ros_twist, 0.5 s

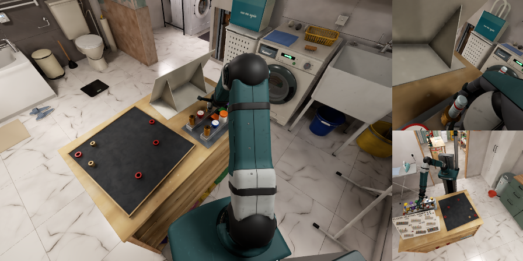R 669 -144 69, 18 24 -96, 80 -61 0, 19, tips 11 31 123, 23 66 125, 6 65 124. Base. Head -18 52. Camera 10 149 778, 59 -19 -79, -31 -95 0

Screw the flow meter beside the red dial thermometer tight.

twist: {linear: {x: 0.000, y: 0.000, z: 0.003}, angular: {x: 0.00, y: 0.00, z: 0.01}}
gripper: {position: 0.029}
thumb: {thumb_x: -0.026, thumb_y: -0.085, thumb_z: 0.034}
index: {index_x: 0.006, index_y: 0.051, index_z: 0.013}
middle: {middle_x: -0.001, middle_y: 0.045, middle_z: 0.015}
cmd_vel: {linear: {x: 0.000, y: 0.000}, angular: {z: 0.000}}
head: {pan: 0.00, tilt: 0.00}
